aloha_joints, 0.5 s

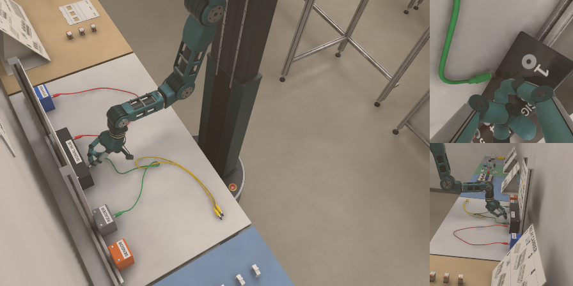R joints 4 9 88 -1 -88 6, 556 -43 905, 74 -12 -66, 65 -10 75, 12, tips 0 29 105, 7 4 152, -6 3 151. Torso joints 811. Base. Camera 801 755 2256, -42 -35 -84, -75 65 10
[0.063, 0.152, 1.540, -0.017, -1.538, 0.098, 0.08, 0.000, 0.029, 0.105, 0.007, 0.004, 0.152, -0.006, 0.003, 0.151, 0.811, 0.000, 0.000, 0.000]

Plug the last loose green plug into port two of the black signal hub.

[0.062, 0.151, 1.541, -0.017, -1.539, 0.098, 0.15, 0.000, 0.029, 0.103, 0.016, 0.009, 0.153, -0.010, 0.006, 0.150, 0.811, 0.000, 0.000, 0.000]
